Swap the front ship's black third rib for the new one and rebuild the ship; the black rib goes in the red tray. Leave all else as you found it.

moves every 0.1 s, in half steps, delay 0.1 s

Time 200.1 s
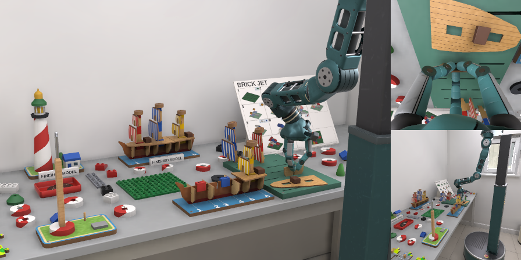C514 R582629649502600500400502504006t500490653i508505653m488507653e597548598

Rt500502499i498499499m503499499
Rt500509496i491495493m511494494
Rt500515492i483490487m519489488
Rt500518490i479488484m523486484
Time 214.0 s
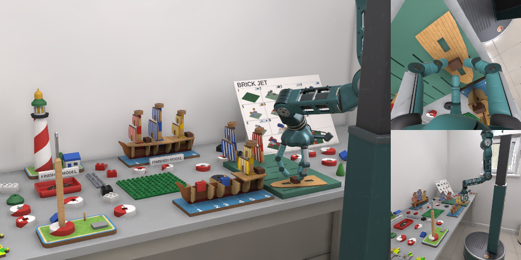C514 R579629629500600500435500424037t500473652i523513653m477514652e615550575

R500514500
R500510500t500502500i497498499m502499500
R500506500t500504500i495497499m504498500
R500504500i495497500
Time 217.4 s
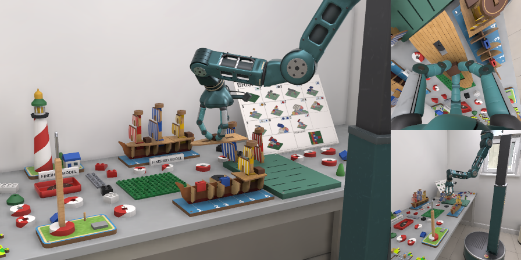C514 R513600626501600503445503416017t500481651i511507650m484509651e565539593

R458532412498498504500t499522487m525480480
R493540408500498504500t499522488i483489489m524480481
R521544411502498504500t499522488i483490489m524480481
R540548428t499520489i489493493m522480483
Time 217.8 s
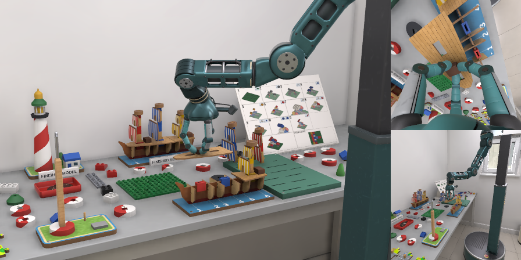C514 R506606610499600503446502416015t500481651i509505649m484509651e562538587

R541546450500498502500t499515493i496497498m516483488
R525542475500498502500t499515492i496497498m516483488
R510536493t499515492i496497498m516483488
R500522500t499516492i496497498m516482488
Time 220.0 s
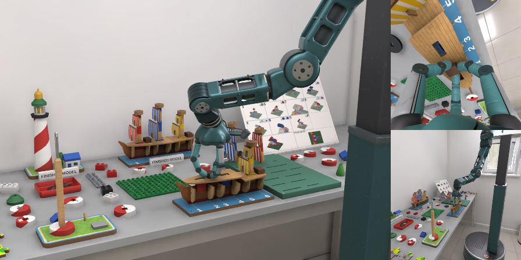C514 R513619599498600503447502415016t500481651i510506650m484509651e568541582

R500506498t499518490i498498499m518480485
R500506500t499518490i498497499m518480485
R500506500t499519490i497497499m519479484
R500506500t499519490i497497499m519479484
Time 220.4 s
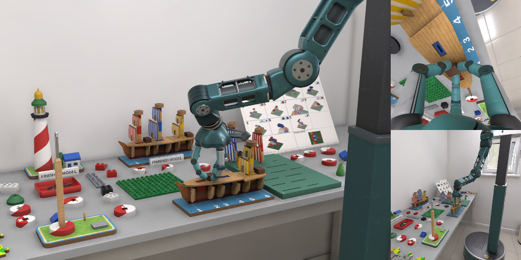C514 R513620598498600503447502415016t500481651i510506650m484509651e568541582

R502506500t499519490i497497499m519479484
R500506500t499519490i497497498m519479484
Rt499518490i498497498m518480484
Rt499516492i498498499m515481488
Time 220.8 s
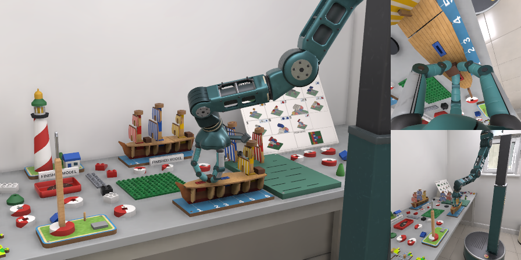C514 R513621598498600503447502415016t500481651i510506650m484509651e567541582

Rt499520489i495496497m519479485
Rt499519489i497497498m519479484
Rt499522488i494495496m521478482
Rt499518491i494496497m519486488
R500500500t500506497i498499499m506494496
Rt500499500i501500500m499500500
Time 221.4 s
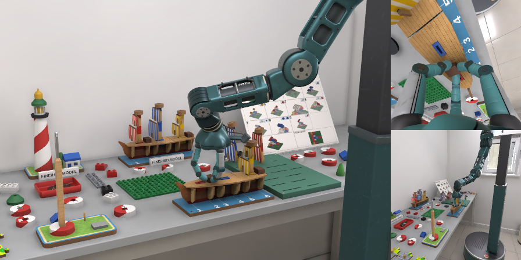C514 R513621598498600503447502415016t500481651i510506650m484509650e567541582

Rt500499500i502501500
Rt500499500i502501500m499501500
Rt500498500i503501500m498501500
R500500500t500497499i504502500m496502500
Rt500497499
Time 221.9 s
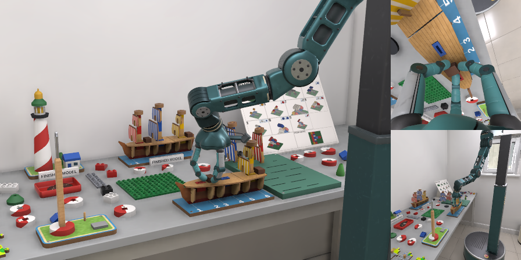C514 R513621598498600503447502415021t500478651i512507650m482510650e567541582

Rt500498500
Rt500500501i504502501m499501501
hold
R500498500
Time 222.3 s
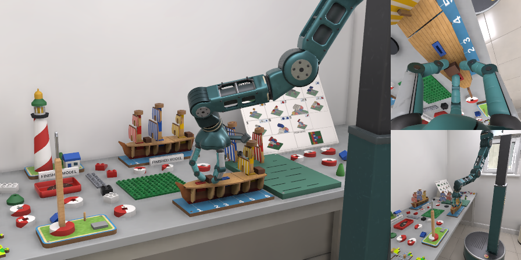C514 R513621598498600503447502415028t500475651i516509650m479512651e567541582

R500484500
R500470502500498500500t500498500i505503500m498501500
R503468512t500493501i509505502m494503501
R507472526500496498500
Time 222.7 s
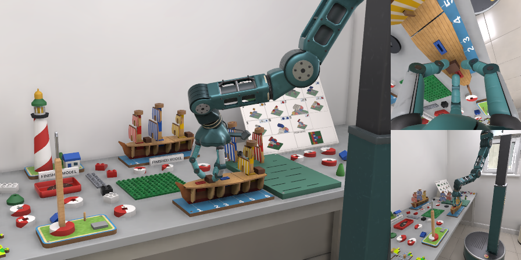C514 R513617598497600503448502415033t500475651i520512651m478513651e569542582

R511470551500492496500t500495501i506503501m495503501
R514466577500490494500
R517466595500488494500
R519466601500486494500t500499500
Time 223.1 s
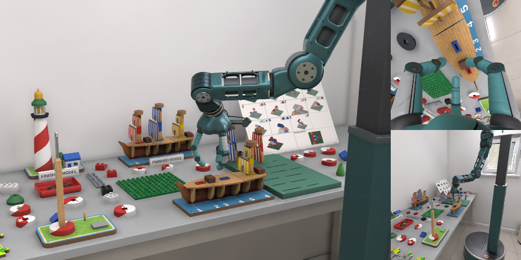C514 R516611611500600503453503412046t500469653i527516652m473516652e572543587

R521466603500484494500
R519464603502482494500
R517464605502482494500
R515466605502480494500
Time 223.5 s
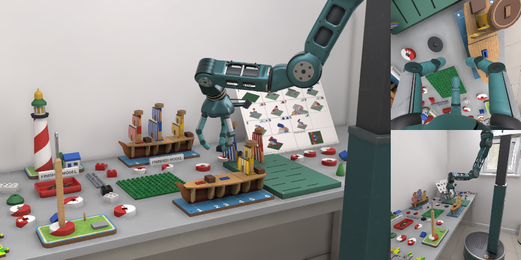C514 R520603632504600503464505407047t500468652i527516652m472516652e574543594

R515468605502476494500
R515468605502474494500
R517472605502472492500
R519480605502472492500
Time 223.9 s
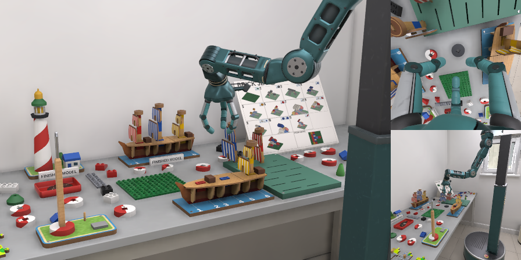C514 R523597652507600505478506403047t500468652i527516652m472516652e573541601

R523494601500476494500
R527506594498484496500
R526514571
R522514547500496498500
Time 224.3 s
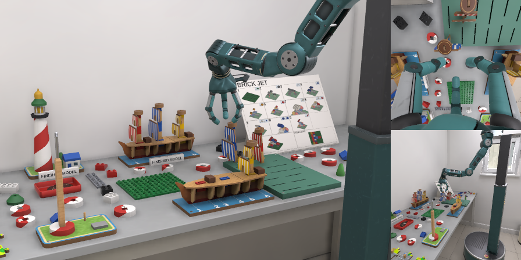C514 R528595673511599506495506400047t500468652i528516652m472516652e571538611

R513508523
hold
hold
hold
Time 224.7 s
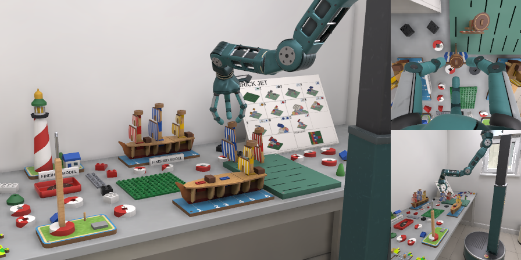C514 R531597680512599506497506400047t500468652i528516652m472516652e572536614

hold
hold
hold
R502516500
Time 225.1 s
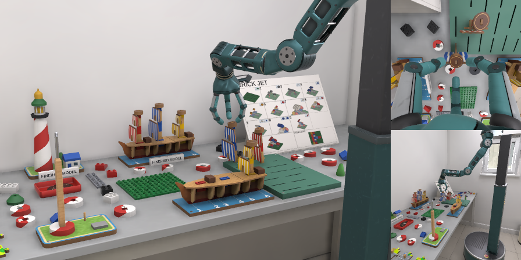C514 R530597680512599506497506400047t500468652i528516652m472516652e572536614

R506536500t500503500i498499500m502499500
R508552502t500505500i496498500m504498500
R508560504t500505500
R506554504t500505500i496498500m504498500
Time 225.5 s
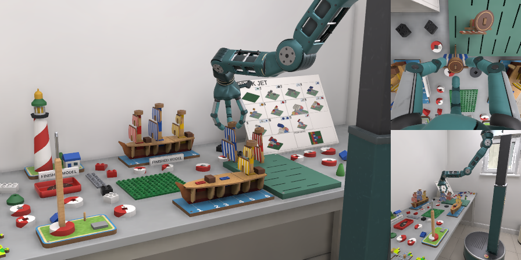C514 R531604680512599506497506400043t500470652i526515652m474515652e571536615

R506542502t500505500i496498500m504498500
R504524500t500505500i496498500m504498500
R502512500t500505500i496498500m504498500
Rt500505500i496498500m504498500
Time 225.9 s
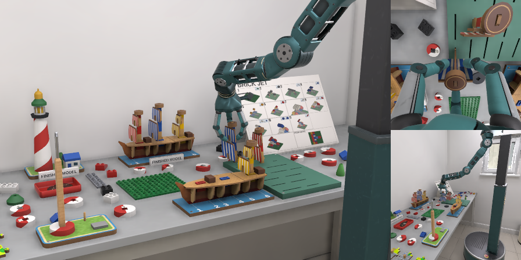C514 R533613680512599506497506400032t500477652i521512652m478512652e570534617

Rt500505500i496498500m504498500
Rt500505500i496498500m504498500
Rt500505500i496498500m504498500
Rt500505500i496498500m504498500
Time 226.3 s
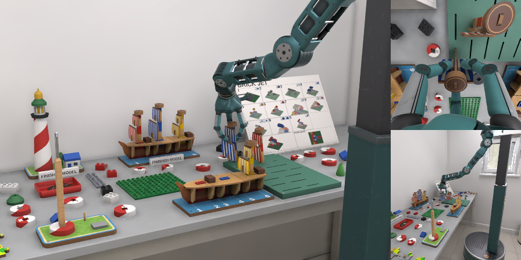C514 R533613680512599506497506400020t500484652i516510652m483510652e570534617

Rt500505500i496498500m504497500
Rt500505500i496498500m505497500
Rt500500499i496498500m500500499
Rt500499499i496497500m500500499
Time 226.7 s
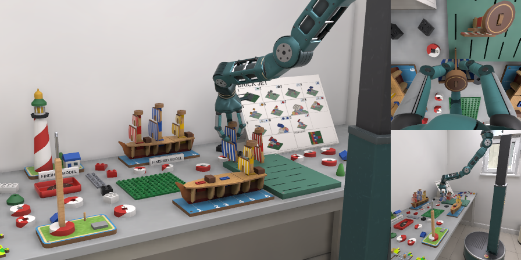C514 R533613680512599506497506400012t500488653i513507653m486508653e570534617

Ri495497500
Ri495497499
Ri497498499
Rt500509496i487493492m514492493
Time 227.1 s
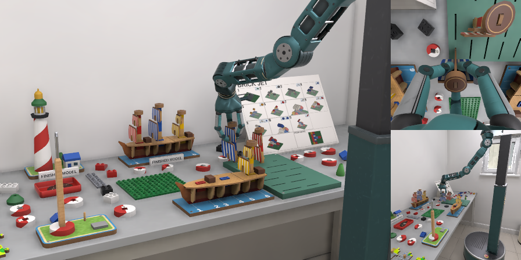C514 R533613680512599506497506400011t500487652i509505653m485509653e570534617

Rt500519489i476486481m526485483
Rt500525484i469482472m533481474
R500490500
R498474500t500517490i477487482m526485482
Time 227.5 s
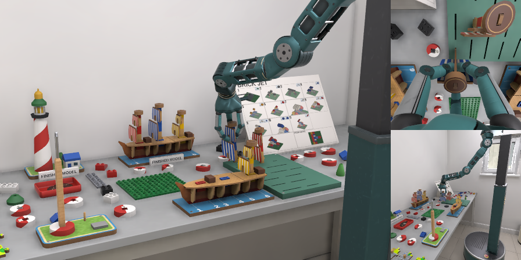C514 R533613680512599506497506400005t500491651i507504651m487508652e570534617

R496466492t500515491i479488484m523487484
R495468482500500502500
R492474458498500504500m524487484
R487474431498500504500
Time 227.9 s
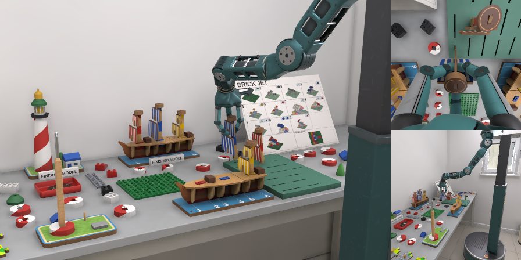C514 R532608679512599506497506400005t500490651i507504651m487508652e572537614

R483474409496500506500t500516490i477487482m525486482
R481472399496500508500t500519488i474485479m528484479
R479470393494500510500t500521486i472484475m531483476
R479468393494500510500t500522485i470483474m532482474
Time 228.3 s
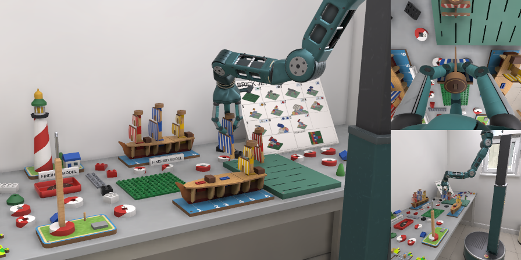C514 R528601659506600504497504400005t500491651i507504651m487508652e579544600

R479468395495500510500
R483470393496500508500
R485474391
R488480389
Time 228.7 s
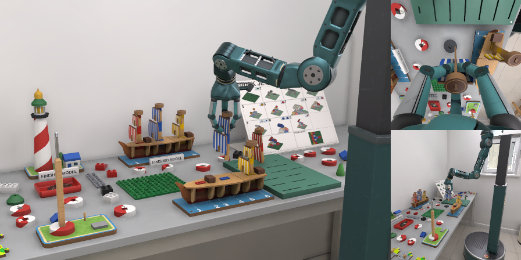C514 R524595636500600501497501400005t500491650i506504651m487508652e584547591

R490488389
R490492389496502500500
R493496404
R494498426496500500500
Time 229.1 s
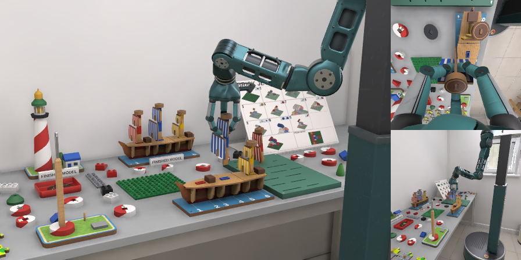C514 R522592615499600500496500400005t500491650i506504651m487508652e585548586

R494508456
R495520482t500519488i473486478m529484478
R498520498t500514492i479489484m524487484
R500510500i478489484m524487484
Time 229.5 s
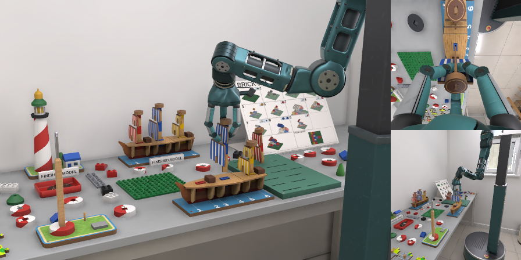C514 R521594604499600499496499400005t500491650i507504651m487508652e586548584

R500502500i478489484m524487483
Rt500515491i478489484m524487483
Ri478489484m524487483
Ri478489484m525487483
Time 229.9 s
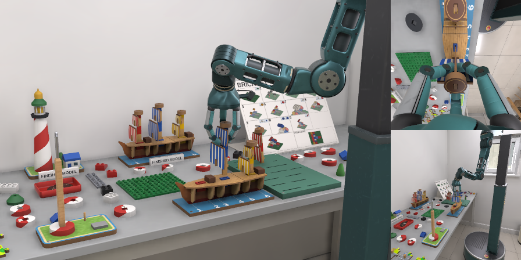C514 R521595604500600499496499400005t500490651i507504651m487508652e586548584

Ri478489484m525487483
Ri478489484m525487483
Ri478489484m525487483
Ri478489484m525487483
Ri478489484m525488483
Ri478489484m525488483
Ri478489484m525488483
Ri478489484m525488483
Ri478489484m525488483
Ri478489484m525488483
R502502500500498500500i478489484m525488483
R502504500500494500500i478489484m525488483
R500506500i478489484m525488483
R500508500i478489484m525488483
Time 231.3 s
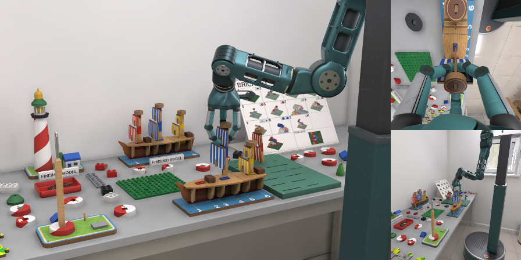C514 R521596605500600499498499400005t500490651i507504651m487508652e586548584

R500508500i478489484m525488483
R500506500i478490484m525488483
R500504500i478490484m525488483
R500504500i478490485m525488483
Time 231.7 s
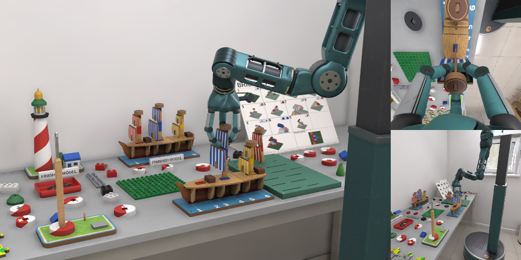C514 R521597605500600499499499400005t500490651i507504651m487508652e587548584

R502506500i478490485m525488483
R502508500i478490485m525488483
R500510500i478490484m525488483
R500514500i478490485m525488483
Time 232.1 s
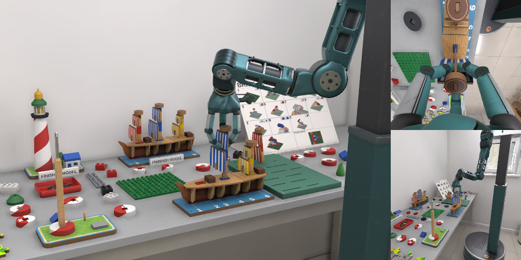C514 R521598605500600499499499400005t500490651i507504651m487508652e587548584

R500514500t500517490i475488482m528486480
R502516500t500520488i473486479m531485477
R502514500t500522485i470485475m533483473
R502514500i470485475m533483473
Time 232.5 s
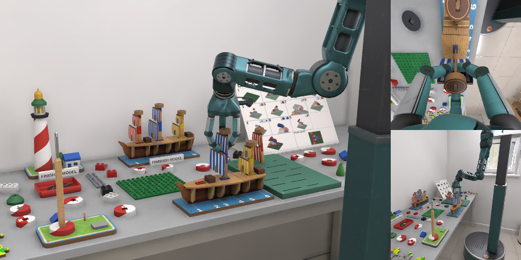C514 R521600605499600499499499400005t500491651i507504651m487508652e587548584

R502516500i470485475m533483473
R502516500t500522486i470485475m533483474
R502514500i470485475m533483474
R502512500i470485475m533484474
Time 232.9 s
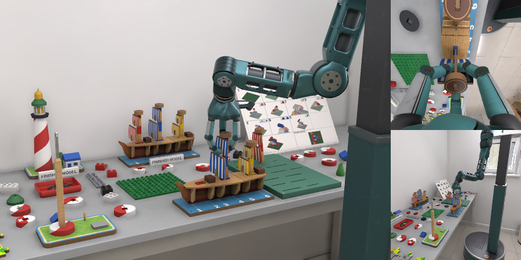C514 R521603604499600499499499400005t500491650i507504651m487508652e587548584

R502510500i470485475m533484474
R502510500i471485476m533484474
Ri471486476m533484474
Ri471486476m533484474
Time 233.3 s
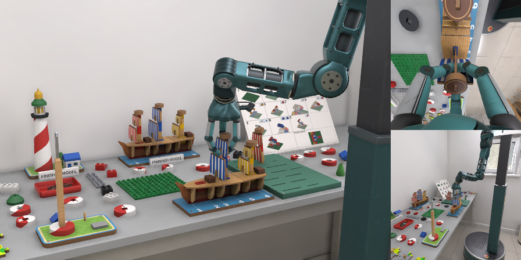C514 R521604605499600499499499400004t500491650i506504651m487508651e587548584

Rt500520487i472486478m532484476
R502506500t500510495i485493491m517492491
R500502500t500499500i499500500m501500500
R500500500i501500500m499500500
Rt500499500i501501500m499500500
Rt500499499i501501499m499501499
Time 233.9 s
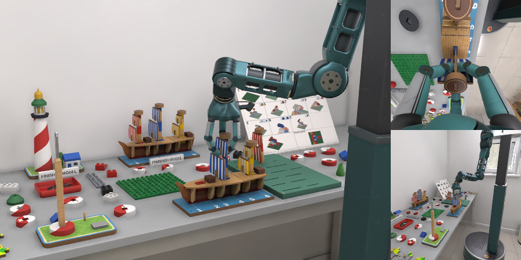C514 R521603604499600499499499400009t500489651i508505652m485509652e587548584

Rt500497499i502501499m498501499
Rt500489501i512507500m492505500
Rt500481501i520511500m485509500
Rt500483502i517510501m487507501
Ri510506501m494504501
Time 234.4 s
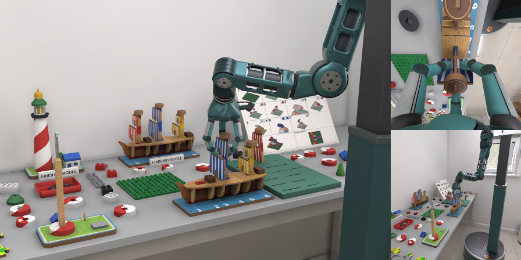C514 R521604604500600499499499400038t500474652i522513651m475515652e587548584

Rt500497501i503502501m500500501
Rm501499500
hold
R500488500
R500468502
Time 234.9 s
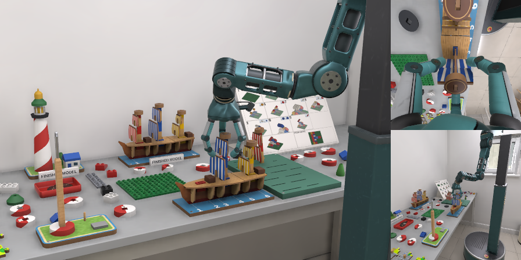C514 R521603604500600499499499400048t500468653i528516652m472516653e587548584

R500446502
R500428502
R502432504
R504450508
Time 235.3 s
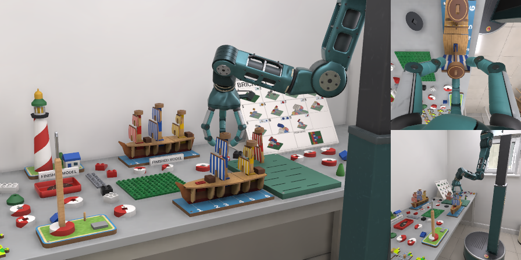C514 R521593605499600499499499400048t500468653i528516652m472516652e586548584

R511470529
R519482555
R528490580500500500500
R535492594
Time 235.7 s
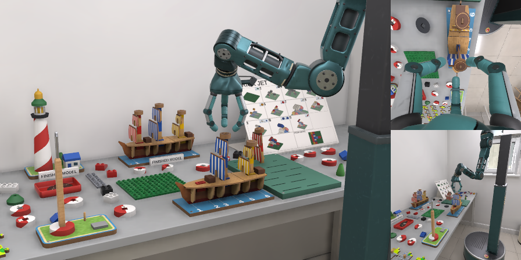C514 R523585611499600498499498400048t500468653i528516652m472516652e586548585

R539494600502500502500
R541498604
R543504602504500500500
R543512600506500498500
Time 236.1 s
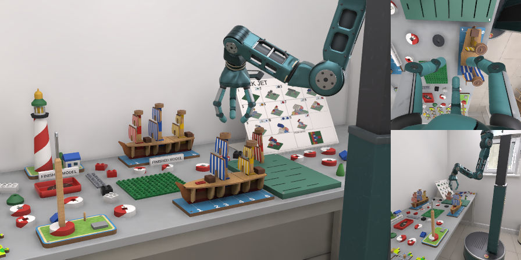C514 R531584631499600499499499400048t500468653i528516652m472516652e589548590

R545524594506500496500
R548536589508500492500
R548546585509500488500
R548552585509502486500
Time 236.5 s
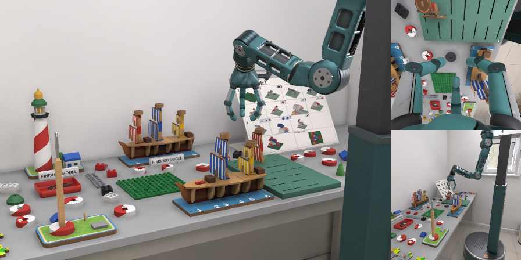C514 R542590654503600503499503400048t500468653i528516652m472516652e591548595

R544548584507504488500
R540540586505504490500
R532530576502504492500
R523520555
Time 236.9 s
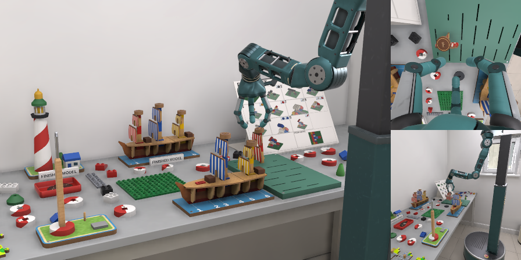C514 R551599670510599505497506400048t500468653i528516652m472516652e589547601

R514512531
R505504512
hold
hold
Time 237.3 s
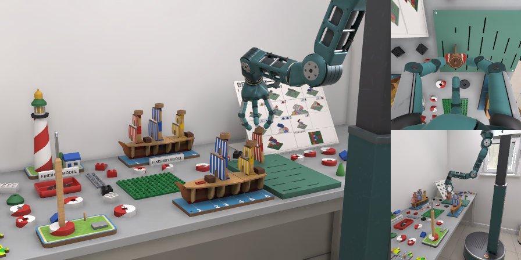C514 R554602678512599506497506400048t500468653i528516652m472516652e588545605

hold
hold
hold
R500514500500500498500
